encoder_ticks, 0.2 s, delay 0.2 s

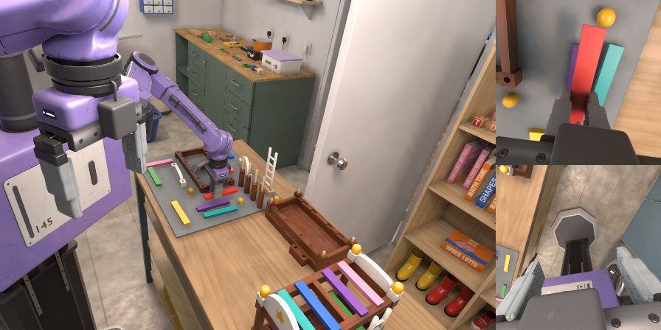R joints 153 31 74 97 98 130 -162, 348 -90 544, 0 0 -100, 0 -100 0, 94. L joints 76 133 69 133 -86 -71 78, 186 493 75, 0 1 -100, 82 -58 0, 21. Torso joints 806. Base. Camera 624 -317 793, -32 78 -54, 90 43 10
3794,2402,2891,3150,3166,3523,203,94,2908,3557,2833,3566,1067,1238,2932,21,806,0,0,2048

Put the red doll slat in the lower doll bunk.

3794,2402,2891,3148,3165,3525,201,94,2945,3364,2940,3539,1171,1099,3145,12,805,0,0,2048
